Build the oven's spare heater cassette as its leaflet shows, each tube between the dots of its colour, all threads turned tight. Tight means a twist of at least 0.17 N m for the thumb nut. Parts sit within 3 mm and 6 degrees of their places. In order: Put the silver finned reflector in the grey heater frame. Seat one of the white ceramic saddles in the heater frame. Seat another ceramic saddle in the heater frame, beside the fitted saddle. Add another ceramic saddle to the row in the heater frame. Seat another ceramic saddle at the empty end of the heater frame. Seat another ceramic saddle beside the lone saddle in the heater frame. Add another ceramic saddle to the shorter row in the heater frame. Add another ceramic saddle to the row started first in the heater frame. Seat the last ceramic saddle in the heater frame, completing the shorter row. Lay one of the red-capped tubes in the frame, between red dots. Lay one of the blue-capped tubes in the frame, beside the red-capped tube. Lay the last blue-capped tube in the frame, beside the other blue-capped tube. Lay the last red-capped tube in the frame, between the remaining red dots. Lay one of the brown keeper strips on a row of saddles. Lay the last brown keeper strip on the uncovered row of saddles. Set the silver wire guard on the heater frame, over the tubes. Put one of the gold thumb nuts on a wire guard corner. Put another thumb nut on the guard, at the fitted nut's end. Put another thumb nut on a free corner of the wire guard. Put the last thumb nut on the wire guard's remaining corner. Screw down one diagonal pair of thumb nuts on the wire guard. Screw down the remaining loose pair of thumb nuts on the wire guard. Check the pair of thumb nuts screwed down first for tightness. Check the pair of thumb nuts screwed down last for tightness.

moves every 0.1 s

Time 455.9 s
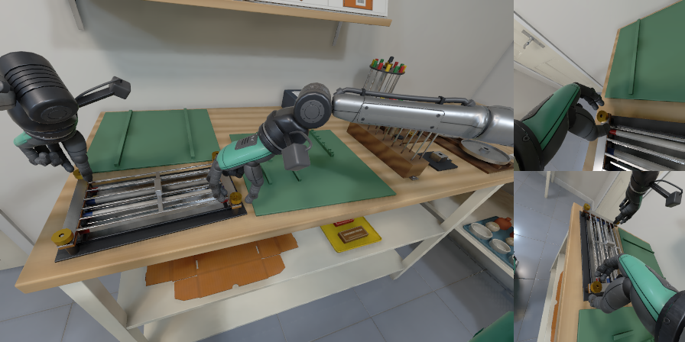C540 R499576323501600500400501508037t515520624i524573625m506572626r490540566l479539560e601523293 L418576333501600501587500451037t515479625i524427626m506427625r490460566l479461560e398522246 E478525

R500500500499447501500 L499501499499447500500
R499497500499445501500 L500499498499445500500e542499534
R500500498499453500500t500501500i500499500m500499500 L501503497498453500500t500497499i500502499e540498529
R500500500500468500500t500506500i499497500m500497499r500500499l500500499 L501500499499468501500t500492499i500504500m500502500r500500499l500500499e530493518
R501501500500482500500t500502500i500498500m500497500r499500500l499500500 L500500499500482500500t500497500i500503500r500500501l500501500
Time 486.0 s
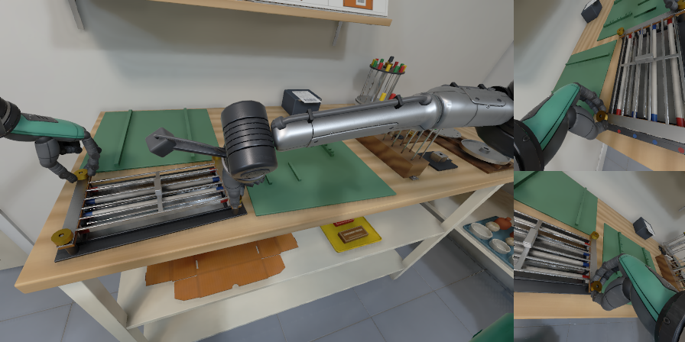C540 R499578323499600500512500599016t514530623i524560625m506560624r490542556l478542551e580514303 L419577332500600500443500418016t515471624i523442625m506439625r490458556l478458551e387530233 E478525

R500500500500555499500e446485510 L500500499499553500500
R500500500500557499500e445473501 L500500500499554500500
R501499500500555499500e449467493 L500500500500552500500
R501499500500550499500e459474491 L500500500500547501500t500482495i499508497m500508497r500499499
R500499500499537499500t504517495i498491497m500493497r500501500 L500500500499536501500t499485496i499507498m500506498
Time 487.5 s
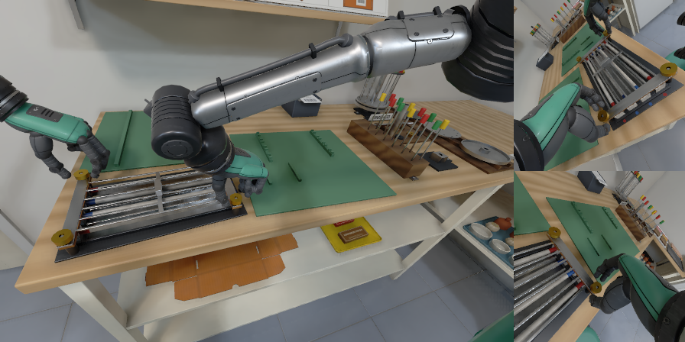C540 R499577323500600500566500575037t514520624i524571625m506572625r490542559l479540554e561498301 L419577333499600499408499460037t515481624i523428625m506429625r490459560l478460554e395534244 E478525

R501500499499451500500l500499502e542501493 L501499500501450500500l501500503e473491460
R500500500499451500500r500499504l500500502 L501499500501451500500t500498500r500500504l500500503
R500500499500452500500e551520494 L500499500501452499500r500500502l500500503
R500500499500453501500r500500502l500500502 L500499500501452499500r500500502l500500502
R500500500499453501500l500500502 L500499500501452500500l500500502
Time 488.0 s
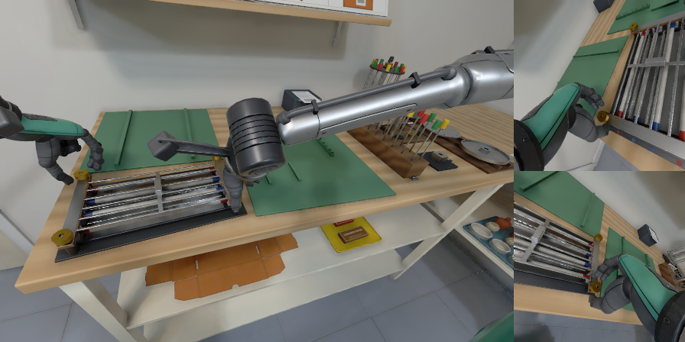C540 R499577323500600500485500599037t515520624i524572625m506572625r490540564l478540557e585504297 L419577333500600500471500404037t515479624i523427625m506427625r490460565l478461559e386527230 E478525

R500500500499452500500 L500500500500452500500e504483503
R500500500499451500500e537529487 L500500500500451500500
R500500500499452500500 L499499501500451500500
R501500500499454501500l501499501 L499499501501453500500
R500500500499459501500t500503500i499498500m500498500 L498500501500457500500t500497500i500503500m500503500e519491526
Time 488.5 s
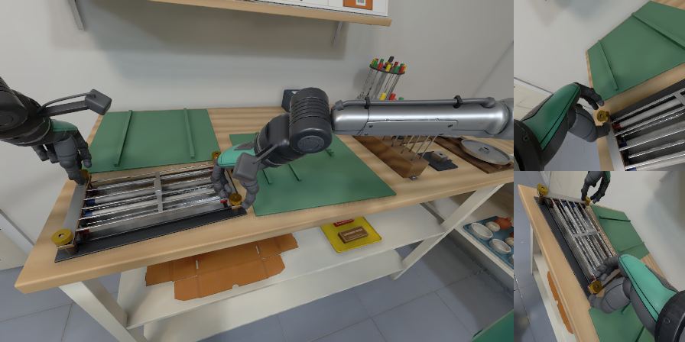C540 R499577323501600500416501554037t515520624i524572625m506572625r490540566l478539559e601517291 L419576333501600501552500415037t515479624i523427625m506427625r490460566l478461560e391521236 E478525

R500500500499469501500t500502500i499500500m501500500 L499501500499468501500i500501500m500501500
R500501500499479501500t501509499i499496500m500497500r500500499l500500498 L500500499499479501500t501490498i500505499m500504499r500500498l501500498
R500501500499489501500t500502501i500498501m500498501r500500501l500501500 L500502499499489500500t500499500i500501500m501500500r500500501l501500500
R500501500500496500500t500506500i500497500m500497500r499500500l500500499 L500501499500495500500t500493499i500504499m500504499r500500499l501500499
Rt499498501i501500500m500499500r500500501l500500501 Lt501489498i500506499m500506499r500500497l500500498
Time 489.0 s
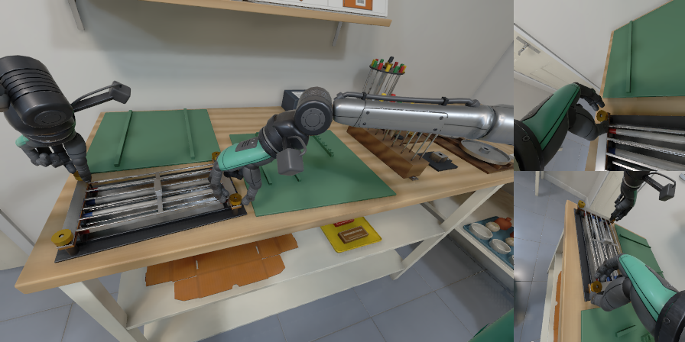C540 R499578323500600500403500523029t515525624i523569626m506569625r490540566l479539559e601520292 L418577333500600500578500438028t515474624i523431625m506430625r490460566l479461559e396519243 E478525

L500500499t501487497i499507499m500507499r500500497l500500497
Lt500505501i500498501m500498501r500500502l500500501
Rt500499500 Lt499507501r500500502l500500502
Lt499508501i501495501
Lt499504501r500500501l500500501
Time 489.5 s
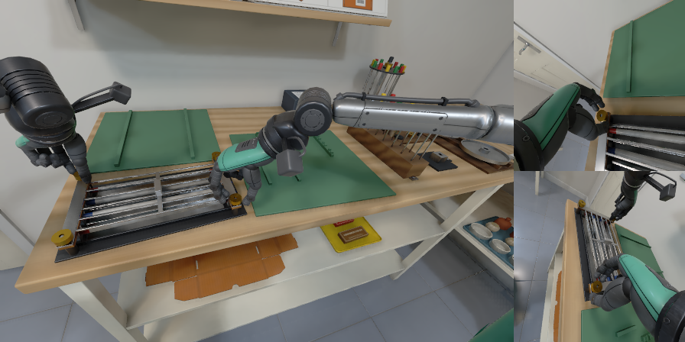C540 R499578323500600500403500523030t515524625i524570625m506569625r490540566l479539560e601519292 L418577333500600500578500438030t515476624i523431625m506431625r491460565l479461559e396519243 E478525

Lt500501500
L500500500t500499500
hold
Lt500499500
hold
Rt500501500 L500499500t500499500i500501500
R500499500500497501500t500507500i500494500m500495500 L501499500501496501500t500494500i500506500m500505500
R501498500500493503500t500511500i500489500m500489500 L501499500502490502500t500488500i500512500m500511500
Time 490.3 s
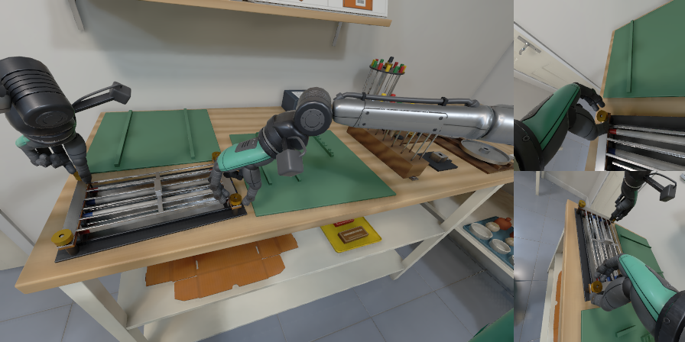C540 R499578323500600500402500522028t515526624i524569625m506568625r490540566l479539560e602520292 L418577333500600501579501439029t515475624i524432625m506431625r491460566l479461560e396519243 E478525

R501499501501491504500t500505499i499498500m500498500 L502500500502485503500t500498500i500502500m500501500
R501499501500490503500t501514496i499496499m500496498r500500498l500500498 L501500500501483502500t501491498i499503499m500502499r499499499l500500499
R500500501500492501500t502523490i498494496m500493495r500500497l501500497 L500501500500487501500t503481493i498505497m500505496r500500497l500500497
Rt502528488i498489495m499489494 L499500500500494501500t504471488i498512495m499512494l501500497
Rr500500497l501501497 Lt502482493i499507497m500508496r500500497
